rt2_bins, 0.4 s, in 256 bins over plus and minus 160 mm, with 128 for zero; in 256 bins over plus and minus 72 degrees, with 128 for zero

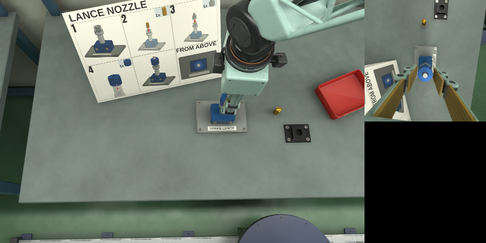R 564 338 164, 0 0 -100, -99 11 0, 50. Camera 276 473 894, 30 -1 -96, -3 -100 0

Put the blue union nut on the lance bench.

0 128 128 128 128 128 66 183
